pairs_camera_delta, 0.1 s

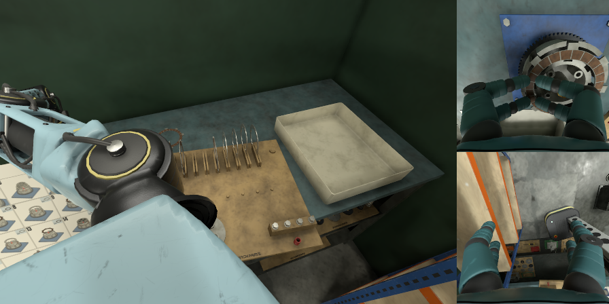R 448 538 28, 0 65 76, -98 16 -14, 112, tips 19 -66 131, 19 66 131, -19 66 131, -19 -66 131. L -515 6 743, 2 66 75, 95 -24 19, 5, tips 19 11 109, 19 -11 110, -19 -11 109, -19 11 109. Base. Head 59 49. Camera 643, 0 -65 -76

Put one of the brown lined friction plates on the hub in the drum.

R: position x=+0 y=+0 z=+0 thumb thumb_x=+0 thumb_y=+0 thumb_z=+0 index index_x=+0 index_y=+0 index_z=+0 middle middle_x=+0 middle_y=+0 middle_z=+0 ring ring_x=+0 ring_y=+0 ring_z=+0 | L: position x=+0 y=+0 z=+0 grip=+12 thumb thumb_x=+0 thumb_y=+7 thumb_z=+0 index index_x=+0 index_y=-7 index_z=+0 middle middle_x=+0 middle_y=-7 middle_z=+0 ring ring_x=+0 ring_y=+7 ring_z=+0 | base forward=+0 left=+0 turn_left=+0.0 | head pan=-0.2 tilt=+0.0
